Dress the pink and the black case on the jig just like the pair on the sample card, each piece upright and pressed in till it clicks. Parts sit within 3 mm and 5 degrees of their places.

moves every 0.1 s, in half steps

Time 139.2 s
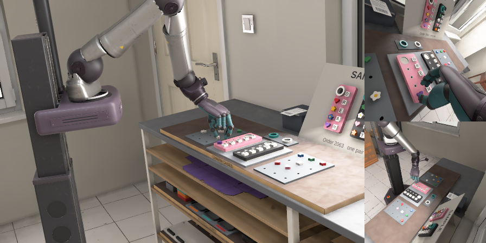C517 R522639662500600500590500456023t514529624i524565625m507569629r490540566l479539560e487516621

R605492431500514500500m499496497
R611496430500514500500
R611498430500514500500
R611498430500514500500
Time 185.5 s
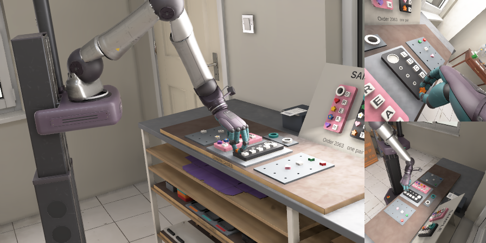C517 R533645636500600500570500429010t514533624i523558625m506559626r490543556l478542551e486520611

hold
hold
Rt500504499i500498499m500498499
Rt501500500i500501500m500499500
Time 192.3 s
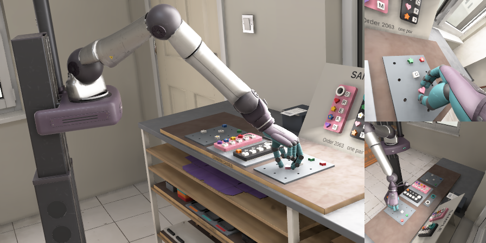C517 R567649602500600500593500464021t515528624i523564625m507565626r490540566l478539560e483531594

hold
R498502500t501501500
Rt501505500i500496500m500494500
hold
Rt500506500i500496500m500494500
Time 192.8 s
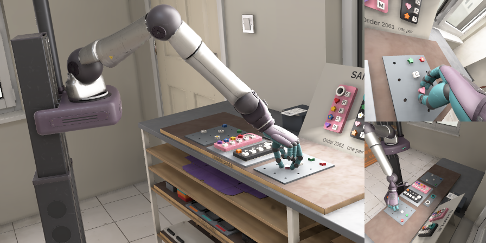C517 R567649602500600500593500464017t515529625i523561625m507561626r490540566l478539560e483531594

Rt500506499i500495500m500494499
R498502500500500500500t500507499m500499499
R498502500t500502499i500495500
Rt500501500i500495500
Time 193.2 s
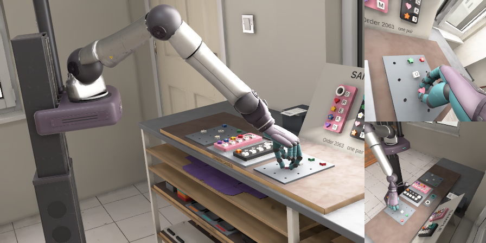C517 R567649602500600500593500464011t515532625i524557626m507559626r490540566l478539560e483531594

Rt501505499i500498499m500496499
Rt501510497i499498498m499494498r500500498l500500498
Rt501511497r500500497l501500497
Rt501511497i499497499r500500497
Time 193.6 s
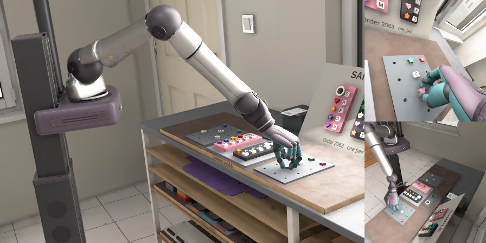C517 R567649602500600500593500464009t515533624i524557625m506558625r490540564l479540558e483531594

Rt501509498i499496499r500500497l501501498
Rr500500497l501500498
Rr500500497l500500498
hold
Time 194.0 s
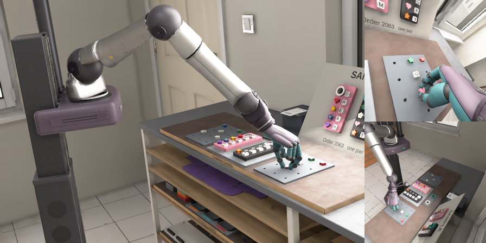C517 R567649602500600500593500464009t515533624i523557625m506558625r490540560l479540555e483531594

Rr500501497l500500498
R498500500
R498494500l500501498
R498482500
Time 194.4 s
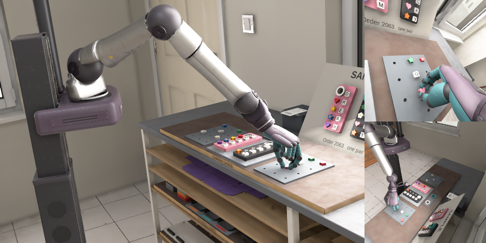C517 R567649602500600500593500464009t515533624i523557625m506558625r490541558l479540553e483531594

R495464505r499501499l500501498
R489448514
R475446539500502500500
R459452565t500509497r500501499l500501500e483452519
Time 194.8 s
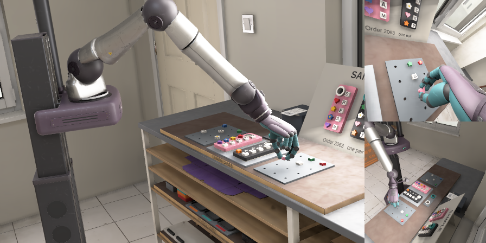C517 R564641606500600500593500464009t515534624i523557625m506558625r490542557l478541551e481525595

R445468586500504500500e487460519
R436484594e494472520
R433494596e500480522
R430500593500502500500e505484524
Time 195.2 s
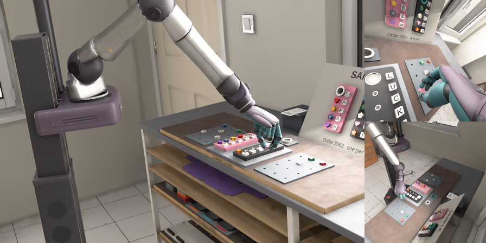C517 R555638620501600500593499462008t515534624i523557625m506558625r490542556l478542551e479519599

R427502589e506488523
R426504583500502500500e508492523
R436510569500502502500e512502520
R451516552500504502500
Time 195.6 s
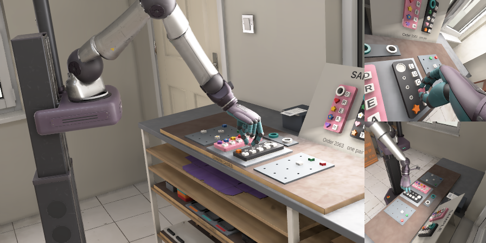C517 R542639636500600500592499461008t515534624i523557625m506558625r490542556l478542551e481517603

R471522532
R487522517
R495516507
hold
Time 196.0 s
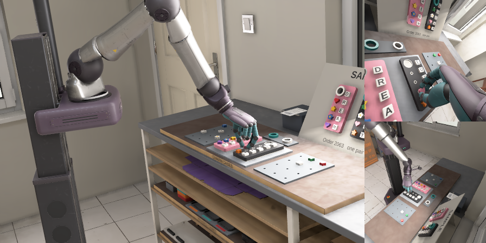C517 R539643639500600500592500460008t515534624i523557625m506558625r490542556l478542551e483520604

hold
R500498500
Rt499508498i499495498r500501500
hold
R500500500
